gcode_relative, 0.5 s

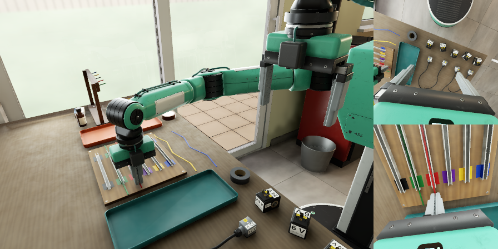R 748 -413 28, 0 1 -100, -99 16 0, 1. L 572 -83 303, 0 0 -100, 0 100 0, 110. Camera 949 102 476, -53 -71 -46, -78 62 -5

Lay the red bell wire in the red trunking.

T1 G91 G1 X-0.1 Y0.1 Z-4.8 A-0.5 B0.0 C-0.5 S15.2
